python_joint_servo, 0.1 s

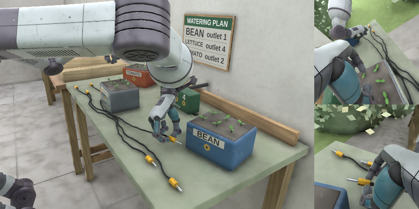R joints 127 43 -124 96 -77 104 50, 619 -368 859, 6 -42 -90, -99 -14 0, 4, tips 24 39 133, 27 72 135, 9 55 79. L joints 74 41 -27 116 91 -96 -29, 603 140 1039, 1 -3 -100, -5 100 -3, 16, tips 25 -33 133, 25 -84 135, 8 -54 93. Torso joints 426. Base. Camera 226 -945 1306, 47 79 -40, 86 -51 0
right.servo_j([2.210, 0.752, -2.166, 1.682, -1.349, 1.816, 0.871])
right.gripper.move(0.004)
right.move_thumb(0.024, 0.039, 0.133)
right.move_index(0.027, 0.072, 0.135)
right.move_middle(0.009, 0.055, 0.079)
left.servo_j([1.292, 0.710, -0.465, 2.033, 1.596, -1.668, -0.501])
left.gripper.move(0.016)
left.move_thumb(0.025, -0.033, 0.133)
left.move_index(0.025, -0.084, 0.135)
left.move_middle(0.008, -0.054, 0.093)
torso.move(0.426)
base.move(0.000, 0.000, 0.000)

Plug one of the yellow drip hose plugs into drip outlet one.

right.servo_j([2.210, 0.750, -2.165, 1.680, -1.347, 1.819, 0.871])
right.gripper.move(0.000)
right.move_thumb(0.025, 0.045, 0.130)
right.move_index(0.028, 0.067, 0.133)
right.move_middle(0.009, 0.056, 0.079)
left.move_index(0.026, -0.084, 0.135)
